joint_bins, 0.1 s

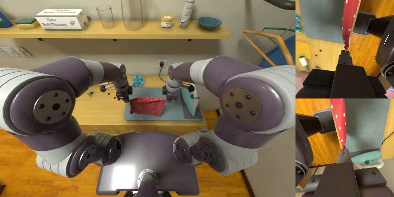R joints -15 -8 16 121 -1 50 -75, 320 -122 1182, 1 -1 -100, 100 0 1, 2. L joints -14 -10 19 120 0 50 -76, 319 126 1183, 1 0 -100, -100 0 -1, 2. Torso joints 819. Base. Head 0 57. Camera 11 0 1681, 54 0 -84, 0 -100 0

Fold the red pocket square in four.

126 124 130 135 128 124 130 1 126 123 130 135 128 123 130 4 128 128 128 128 128 128
